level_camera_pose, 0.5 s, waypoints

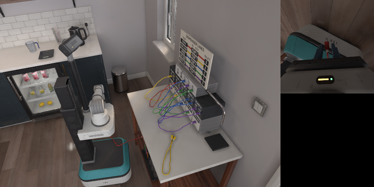R -527 1766 1486, -18 89 -43, 80 39 46, 28. Base. Camera 1997, -4 63 78, 100 6 0
R368942621482589457580539546028 B500500500

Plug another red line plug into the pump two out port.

R368943621481589458580539546028
